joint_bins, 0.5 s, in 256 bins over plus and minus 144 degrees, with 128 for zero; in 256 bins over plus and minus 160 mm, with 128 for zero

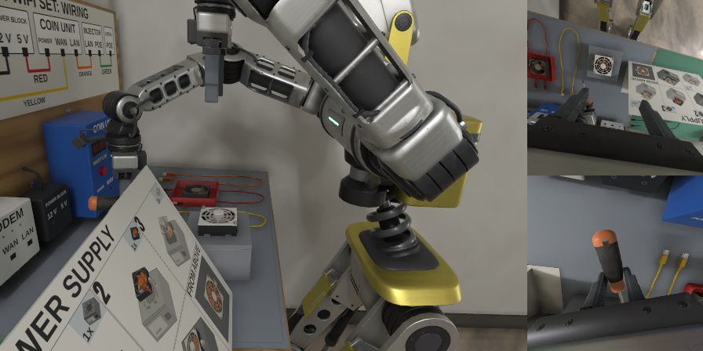R joints 109 11 -126 70 -60 66 25, 541 -76 122, 4 2 -100, 37 -93 0, 29. L joints 130 17 -88 93 -51 100 -100, 335 15 383, 0 0 -100, 0 100 0, 90. Torso joints 388. Base. Camera 278 616 447, -6 -94 -34, -100 4 6

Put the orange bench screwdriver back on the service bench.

115 123 129 112 126 128 135 0 128 128 128 128 128 128 128 208 128 128 128 128
